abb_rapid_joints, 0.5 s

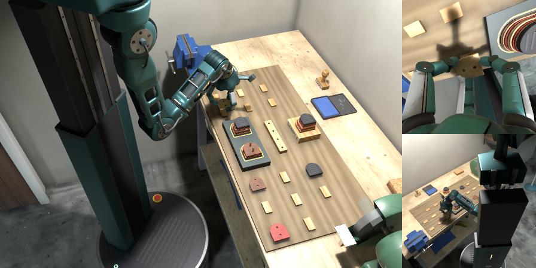R joints -64 0 122 12 -83 165, 211 321 923, 0 1 -100, -14 -99 -1, 46, tips 0 -31 152, 27 16 151, -27 15 152. Torso joints 750. Base. Camera 550 -613 1870, -28 60 -75, 91 41 -1
MoveAbsJ [-64.1,0.3,121.9,11.5,-83.2,164.8], vmax, fine, tool0;
g_MoveTo 45.9;
Set_thumb [0.0,-31.1,151.5];
Set_index [27.5,15.9,151.5];
Set_middle [-26.8,15.5,151.5];
Set_torso [749.9];
Set_base [0.0,0.0,0.0];

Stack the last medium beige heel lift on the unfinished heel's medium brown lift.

MoveAbsJ [-40.7,1.4,128.2,24.9,-96.7,149.6], vmax, fine, tool0;
g_MoveTo 31.2;
Set_thumb [0.0,-6.8,140.8];
Set_index [-3.9,-1.8,134.1];
Set_middle [4.4,-2.0,134.1];
Set_base [-0.1,0.0,0.0];
